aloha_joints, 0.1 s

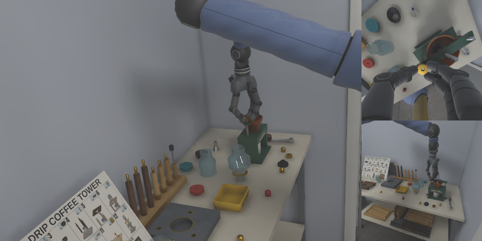R joints 113 19 100 104 67 18 -65, 422 -845 988, -1 0 -100, -86 -52 1, 16, tips 0 -20 176, 15 20 178, -15 16 178. Torso joints 684. Base. Camera 506 687 1620, 11 -92 -37, -99 -6 -13
[1.979, 0.330, 1.738, 1.812, 1.175, 0.307, -1.143, 0.11, 0.000, -0.020, 0.176, 0.015, 0.020, 0.178, -0.015, 0.016, 0.178, 0.684, 0.000, 0.000, 0.000]

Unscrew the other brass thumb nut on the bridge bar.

[1.966, 0.331, 1.726, 1.805, 1.200, 0.300, -1.273, 0.09, 0.000, -0.021, 0.176, 0.015, 0.021, 0.178, -0.015, 0.017, 0.178, 0.685, 0.000, 0.000, 0.000]
